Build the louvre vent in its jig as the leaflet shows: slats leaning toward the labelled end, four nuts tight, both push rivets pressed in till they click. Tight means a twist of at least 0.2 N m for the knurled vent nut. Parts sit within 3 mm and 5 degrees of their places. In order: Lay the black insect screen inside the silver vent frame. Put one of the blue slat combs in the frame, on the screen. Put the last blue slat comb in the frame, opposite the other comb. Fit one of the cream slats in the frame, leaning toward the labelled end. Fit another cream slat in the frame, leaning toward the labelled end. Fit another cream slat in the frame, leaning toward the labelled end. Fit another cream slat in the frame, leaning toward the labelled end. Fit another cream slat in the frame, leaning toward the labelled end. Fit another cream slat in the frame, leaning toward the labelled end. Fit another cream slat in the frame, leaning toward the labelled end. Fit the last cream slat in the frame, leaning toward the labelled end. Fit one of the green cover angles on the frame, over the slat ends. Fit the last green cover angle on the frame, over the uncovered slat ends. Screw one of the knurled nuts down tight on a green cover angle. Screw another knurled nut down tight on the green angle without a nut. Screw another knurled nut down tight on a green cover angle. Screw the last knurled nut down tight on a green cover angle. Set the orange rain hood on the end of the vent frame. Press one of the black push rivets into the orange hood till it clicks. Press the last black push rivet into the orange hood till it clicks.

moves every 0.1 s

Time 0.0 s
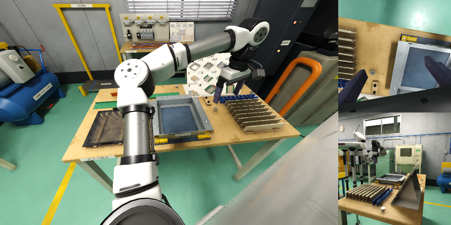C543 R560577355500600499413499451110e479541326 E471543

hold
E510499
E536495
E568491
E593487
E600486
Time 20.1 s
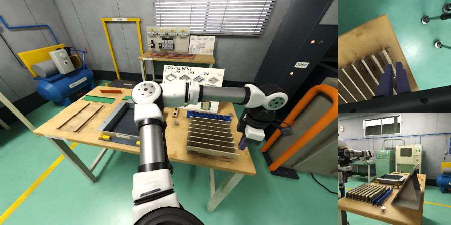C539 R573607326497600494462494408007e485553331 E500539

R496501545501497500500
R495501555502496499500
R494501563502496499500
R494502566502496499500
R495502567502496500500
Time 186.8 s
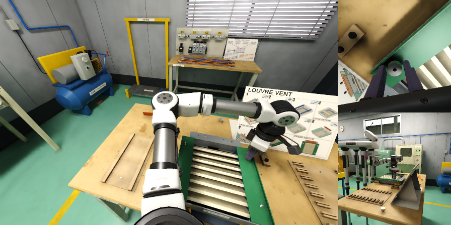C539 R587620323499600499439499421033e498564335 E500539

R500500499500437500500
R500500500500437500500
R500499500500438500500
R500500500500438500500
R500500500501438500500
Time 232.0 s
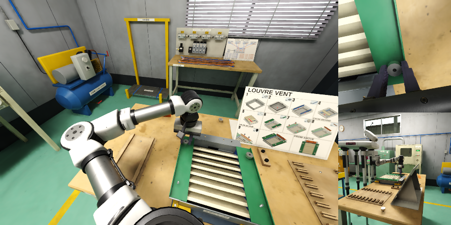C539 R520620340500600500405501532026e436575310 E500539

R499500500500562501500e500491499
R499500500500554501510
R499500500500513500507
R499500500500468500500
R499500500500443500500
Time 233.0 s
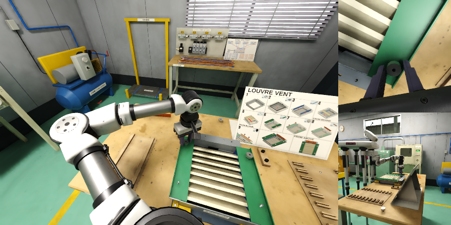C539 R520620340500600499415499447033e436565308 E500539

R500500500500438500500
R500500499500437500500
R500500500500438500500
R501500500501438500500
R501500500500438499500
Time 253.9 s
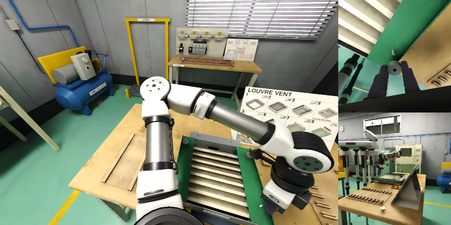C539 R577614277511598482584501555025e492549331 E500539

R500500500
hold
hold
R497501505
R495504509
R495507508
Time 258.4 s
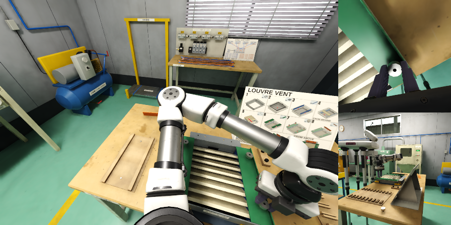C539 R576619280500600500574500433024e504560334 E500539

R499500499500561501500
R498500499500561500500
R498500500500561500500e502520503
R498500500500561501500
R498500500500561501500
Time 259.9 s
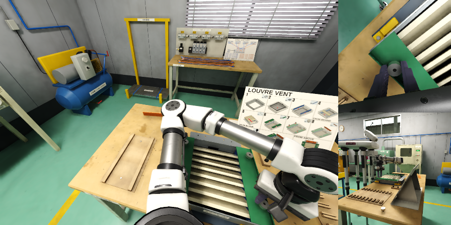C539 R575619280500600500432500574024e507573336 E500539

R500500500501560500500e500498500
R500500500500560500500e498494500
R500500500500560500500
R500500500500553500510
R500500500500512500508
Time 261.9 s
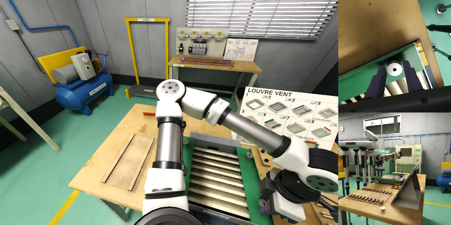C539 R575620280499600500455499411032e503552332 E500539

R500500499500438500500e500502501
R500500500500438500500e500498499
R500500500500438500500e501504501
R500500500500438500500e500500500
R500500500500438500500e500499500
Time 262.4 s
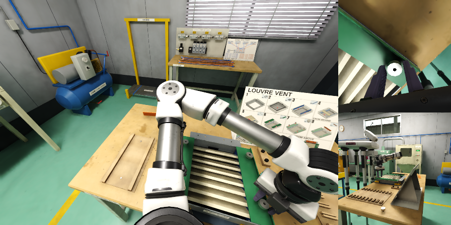C539 R575619280499600500569500427032e503552332 E500539

R500500500500438500500e500499500
R500500500500438500500e499496499
R500500500500438500500e500501500
R499500500500437500500e499496498
R500500500500445500487
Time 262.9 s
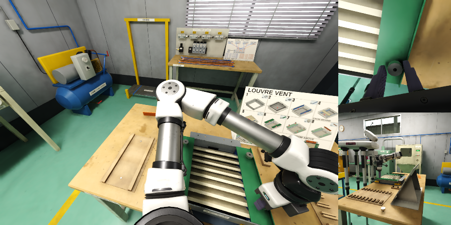C539 R575619280499600500598501519032e503551332 E500539

R500500500500487500500
R500500500500533500500e502514505
R500500500500557500500
R500500500500562500500
R499500499500562500500e504524506
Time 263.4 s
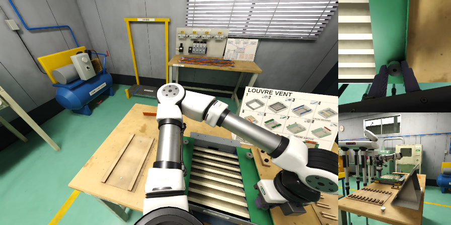C539 R575620280500600500600500497026e504556333 E500539

R499500499500562500500
R499500499500563500492
R499500499501563500500e505522504
R499500500500562501500
R499500500500562501500
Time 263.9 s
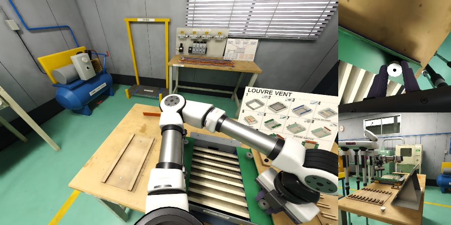C539 R576620280500600500542500409026e506568336 E500539

R499500500500563500500
R499500500500563500500e503519502
R499500500500562500500e503510500
R499500500501562501500e501498500
R499500500501562500500
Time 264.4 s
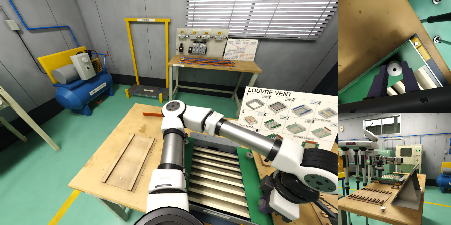C539 R576620280500600500429500430026e507573336 E500539

R499500500500563500500e498499500
R499500500500563501500e498494500
R499500499500562501500
R499500499500562500500e502503499
R499500499500562500500e500497499
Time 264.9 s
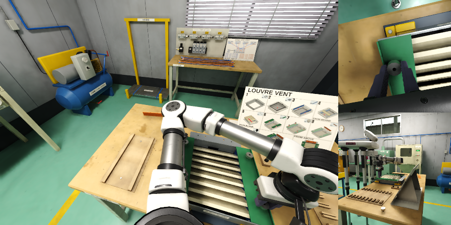C539 R576619280500600500406500533024e507573336 E500539

R499500499500563501500
R498500499500563501500e502504500
R498500499500562501500e499496500
R498500499500562500500
R498500499501563500500
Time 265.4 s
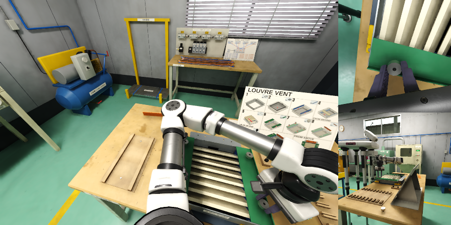C539 R576619280500600500488500599024e507573337 E500539

R498500500501559501510
R498500500501538501508
R498500500500516501500
hold
hold
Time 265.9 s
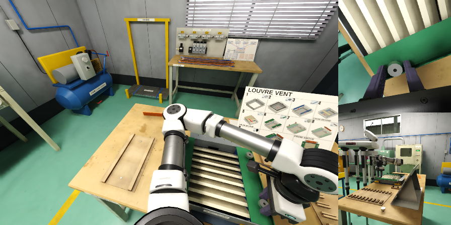C539 R575619280500600500544501590034e508577337 E500539

hold
hold
hold
hold
R500500500500475500500
R500500500500450500500
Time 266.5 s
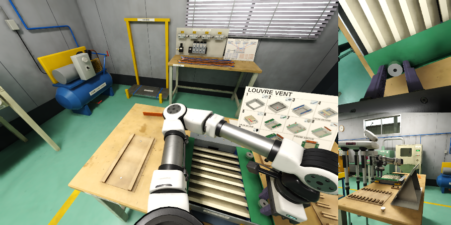C539 R575619280499600500533500594032e508576337 E500539

R500500500500439500500
R500500500500438500500
R500500501500438500500
R500500500500438500500
R500500500500438499500
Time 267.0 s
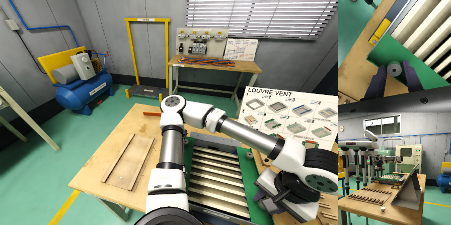C539 R575619280499600500431499572032e506566336 E500539

R500500500500437499500
R500500500499437500500
R500499500499438500500
R500500500500438500500
R500500500500438500500
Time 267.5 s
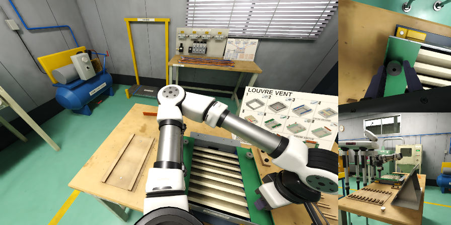C539 R575619280499600500405499469032e504555333 E500539

R500500500500438500500e498483495
R500500500500438499500e498498500
R500500500500438499500e499500500
R500500500500438500500e500505502
R500500500500437500500
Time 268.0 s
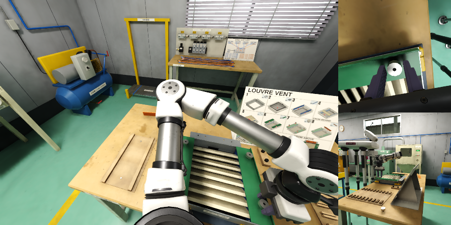C539 R575620280499600500486500401032e503552332 E500539

R500500500500437500500e500504502
R500500500500438500500
R500500500499438499500e500503500
R500500500500438500500e500500500
R500500500500438500500e501505502
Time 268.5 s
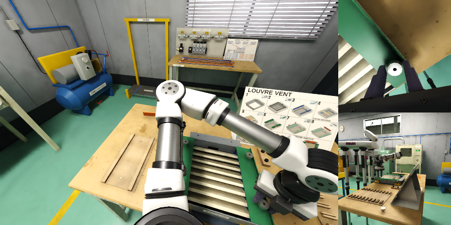C539 R575620280500600500576500435032e503552332 E500539

R500500500500438500500e501501500
R500500500500438500500
R500500500500438500500e498480493
R500500500500446500487
R500500500500487500500
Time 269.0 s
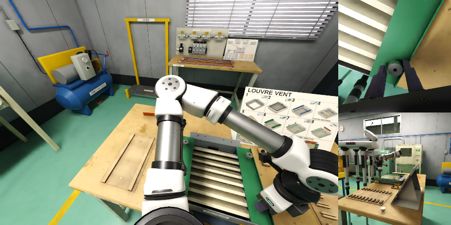C539 R575620280500600500589500546032e503547330 E500539

R500500500500532500500
R500500500500557500500e502525509
R499500499500562500500
R499500499500563500500
R499500499500563500494e503524507
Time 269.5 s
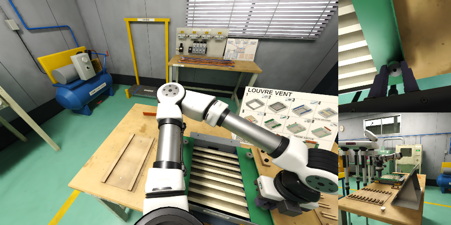C539 R576620280500600500593500464024e504556333 E500539

R499500499500563500500
R499500499500563500500
R499500499500563501500e504522505
R499500500500563501500
R499500500500562500500
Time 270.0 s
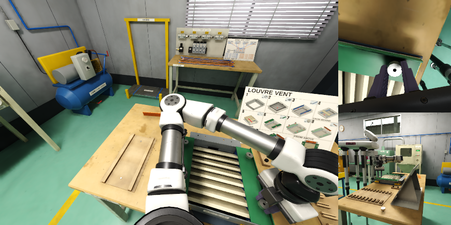C539 R576620280500600500508500400024e506567336 E500539

R499500500500562500500
R499500500500563500500e505519501
R499500500501563501500
R499500500501563500500e500500500
R499500500501562500500
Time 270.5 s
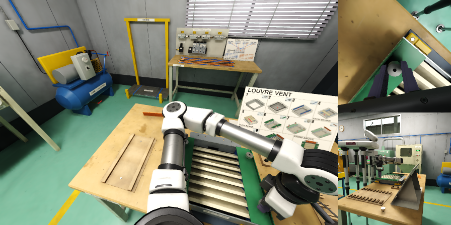C539 R576620279500600500414500449024e507574336 E500539

R499500500500562500500e500503500
R499500500500562501500e499495500
R499500500501563501500
R499500500501562500500
R499500500500562500500e498498500
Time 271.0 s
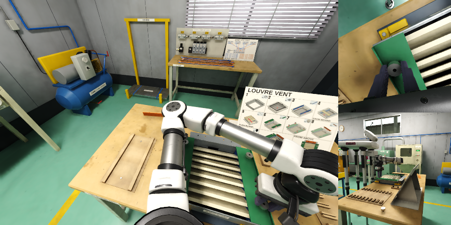C539 R575620280500600500416500554024e507575337 E500539

R499500500500562501500
R499500500500563501500
R500500500500563500500e499498500
R500500500500562500500e499492499
R500500500501554500510
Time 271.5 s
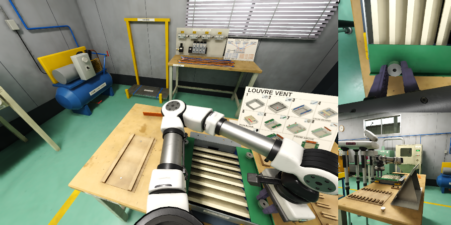C539 R576620280500600500511500599024e507573336 E500539

R499500500500513500508
R499500500500468500500
R500500500500443500500
R501500500500438500500
R500500500500438500500
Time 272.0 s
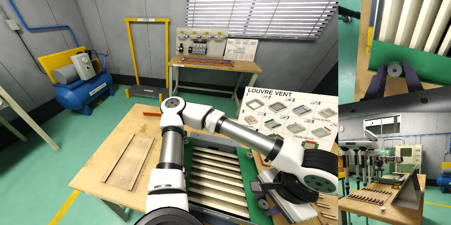C539 R575620280500600500468500595032e506568336 E500539

R500500500500438500500
R500500500500438500500
R500499500500437500500
R500500500499437500500
R500500500499438499500
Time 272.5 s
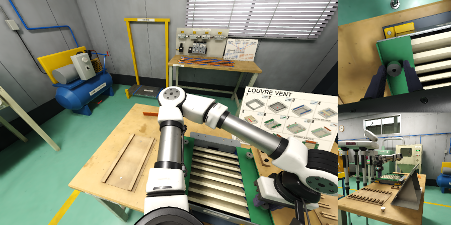C539 R575620280499600500401499513032e504557334 E500539

R500500500500438499500
R500500500500438500500e498489497
R500500500500438500500e500498499
R500500500500438500500e500499500
R500500500500438500500e500501501
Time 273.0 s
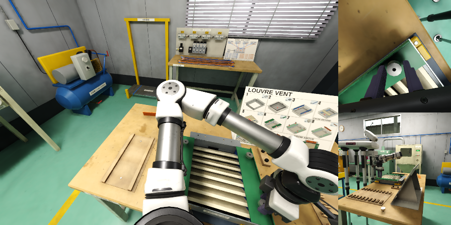C539 R575620280499600500445500417032e503552332 E500539

R500500500500438500500
R500500500500438499500e500502500
R500499500500437499500e498500500
R500500499499437500500e500506502
R500500500500438500500e501498499
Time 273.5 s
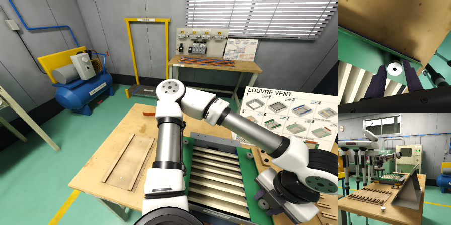C539 R575620280500600500551500414032e503552332 E500539

R500500500500438500500e501503501
R500500500500438500500e500499500
R500500500500438500500e500499500
R500500500500438500500e499499500
R500500500500438500500
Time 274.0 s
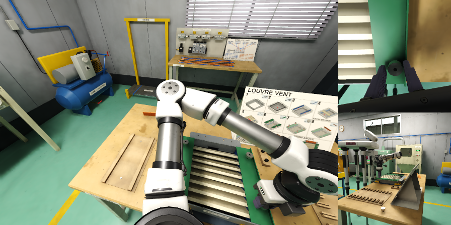C539 R575620280500600500600500507032e503552332 E500539

R500500500500441500487e499484494
R500500500500461500500
R500500500500484500500
hold
hold
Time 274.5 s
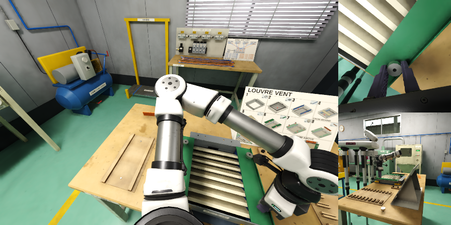C539 R575620280500600500580500560025e503547330 E500539

hold
R499500500500500500493
R499500500500500500504
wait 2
R499500500500526500500
R499500500500550500500
R500500499500562501500e504525509
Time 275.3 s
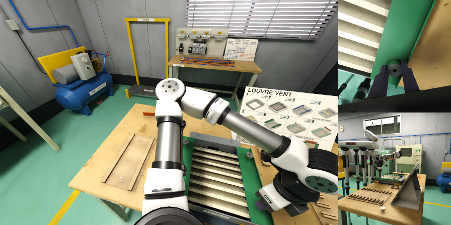C539 R575620280500600500598500520024e503550332 E500539

R499500499500563501504
R499500499500563500500
R499500499500563500500
R499500499500564501500e503524507
R499500499500564501500
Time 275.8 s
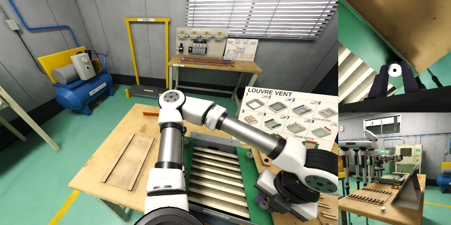C539 R576620280500600500561500421024e505562335 E500539

R498500499500563501500
R498500499500563501500
R498500500500564501500e504522503
R498500500500564501500
R498500500500563501500
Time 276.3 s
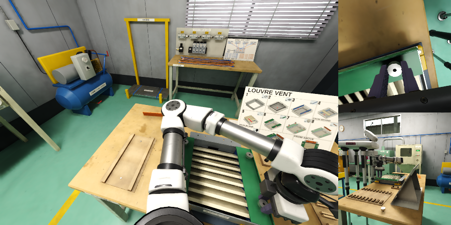C539 R576620280500600500456500410024e507572336 E500539

R498500500500563500500e499502500
R498500500501563500500e500497499
R498500501501563501500
R499500501501564501500e500497500
R499500501500564501500e500495499
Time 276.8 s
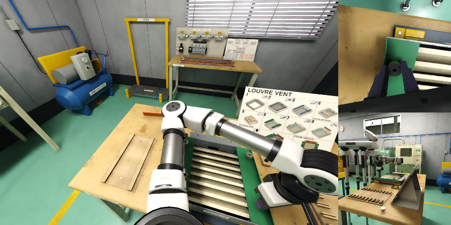C539 R576620279500600500400500500024e507574336 E500539

R499500501501563501500
R499500501501563500500e500502500
R499500501500563500500e499496499
R499500501500562500500
R500500500501562500500e501500500
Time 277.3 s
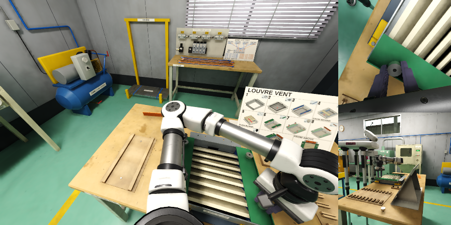C539 R575620280500600499456500590024e507574337 E500539

R500500500501562500500e499494500
R500500500501562500500
R500500500500554500510
R500500500500513500508
R500500500500468500500
